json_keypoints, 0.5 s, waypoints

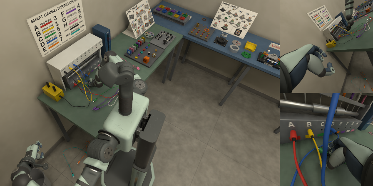R 574 -339 860, 49 29 -82, 51 -86 -1, 5, tips 14 26 91, 15 50 92, 5 36 62, -8 34 55. L 392 302 1100, 5 -41 -91, -67 67 -33, 14, tips 14 -21 90, 14 -58 92, 5 -37 62, -8 -34 56. Base. Camera -157 462 2106, 19 -59 -79, -91 -40 8
{"right": {"points": [515.1, -374.4, 958.6, 567.4, -328.5, 860.0, 579.9, -349.8, 859.8], "thumb": [14.5, 26.0, 90.8], "index": [15.5, 50.1, 91.9], "middle": [5.1, 36.5, 62.4], "ring": [-8.2, 34.1, 55.3]}, "left": {"points": [386.8, 351.2, 1209.5, 381.0, 313.4, 1094.5, 403.5, 290.9, 1105.8], "thumb": [14.2, -21.1, 90.3], "index": [14.1, -58.1, 91.6], "middle": [4.6, -36.7, 62.3], "ring": [-8.2, -33.6, 55.6]}, "base": [0.0, 0.0, 0.000]}

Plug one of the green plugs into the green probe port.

{"right": {"points": [523.2, -369.4, 975.6, 565.8, -331.9, 869.4, 576.0, -349.1, 869.3], "thumb": [15.4, 36.9, 85.6], "index": [17.1, 38.4, 85.9], "middle": [5.1, 36.5, 58.1], "ring": [-8.2, 34.1, 52.3]}, "left": {"points": [386.9, 351.3, 1209.4, 381.1, 313.3, 1094.5, 403.3, 291.0, 1105.6], "thumb": [14.3, -21.0, 90.3], "index": [13.9, -58.0, 91.2], "middle": [4.6, -36.9, 62.5], "ring": [-8.2, -33.3, 55.6]}, "base": [-0.1, 0.0, 0.000]}
